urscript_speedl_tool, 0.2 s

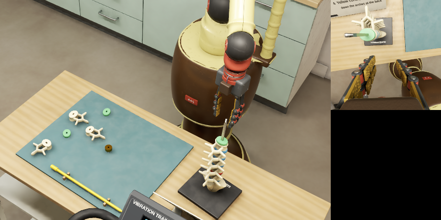R 248 1119 1079, -1 100 0, -77 -1 63, 51. Base. Camera 1417, 4 72 70, 100 -5 0

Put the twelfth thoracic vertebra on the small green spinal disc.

speedl(in_tool([0.004, 0.223, 0.082, 0.00, -0.01, -0.15]), a=5)
rq_move(146)
set_base([0.000, 0.000, 0.00])
